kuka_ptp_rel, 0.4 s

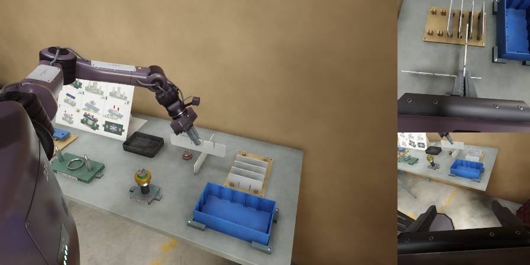R joints 37 126 -53 127 -13 55 -113, 363 -298 317, 26 78 -57, 95 -32 0, 110. L joints 96 82 -112 88 -45 20 -121, 527 432 131, 41 -38 -83, -68 -73 0, 1. Torso joints 812. Base. Camera 243 -303 735, 30 76 -58, 93 -37 0

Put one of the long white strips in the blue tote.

R: PTP_REL {A1 0.14, A2 0.11, A3 0.07, A4 0.02, A5 -0.02, A6 0.13, A7 0.14}
L: PTP_REL {A1 2.78, A2 -6.04, A3 -3.70, A4 9.72, A5 4.60, A6 -9.10, A7 12.77}
L: GRIP(0.0)
SET_torso({t1 -1.2})
